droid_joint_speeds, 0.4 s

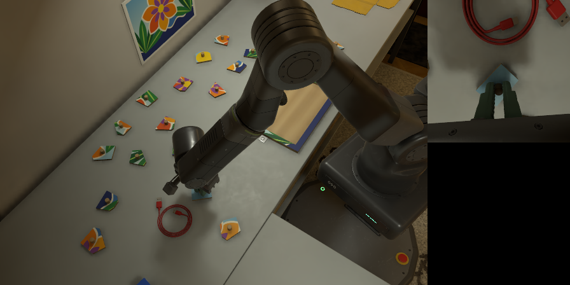R joints 30 51 91 0 38 -45, 451 -300 24, 0 0 -100, 26 -96 0, 11. Torso joints 467. Base. Camera 653 114 937, -30 -47 -83, -77 63 -8

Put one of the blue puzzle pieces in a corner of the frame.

[0.04, -0.20, 0.05, -0.01, 0.15, 0.19, 1.00, 0.000, 0.000, 0.000, 0.000]
